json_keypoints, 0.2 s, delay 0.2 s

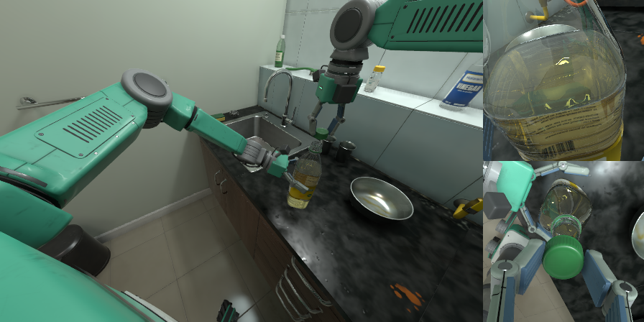R 566 -4 320, 0 0 -100, 37 -93 0, 36. L 572 -11 139, 11 -96 -26, -99 -11 1, 116. Base. Camera 123 36 539, 70 31 -65, 41 -91 0
{"right": {"points": [566.0, -3.9, 440.5, 555.9, 21.5, 320.4, 576.8, -30.1, 320.6]}, "left": {"points": [558.9, 104.1, 170.1, 504.0, -18.5, 139.0, 639.1, -3.4, 138.1]}, "base": [0.0, 0.0, 0.000]}

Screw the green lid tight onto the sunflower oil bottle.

{"right": {"points": [566.2, -4.2, 440.4, 557.9, 16.7, 320.3, 575.2, -25.9, 320.5]}, "left": {"points": [558.9, 104.6, 169.7, 525.3, -15.6, 138.0, 618.1, -5.3, 138.0]}, "base": [0.0, -0.1, 0.000]}
